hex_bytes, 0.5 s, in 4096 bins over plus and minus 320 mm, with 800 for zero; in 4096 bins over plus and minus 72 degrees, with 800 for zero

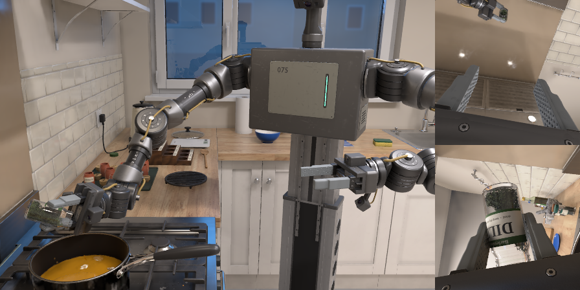R -345 358 759, -40 -22 -89, -37 93 -7, 42. L 207 287 805, -99 4 -14, 14 0 -99, 70. Base. Camera 1496, 0 26 97, 100 -1 0

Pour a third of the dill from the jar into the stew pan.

888844867800800800B338008008008008008005D1800800800
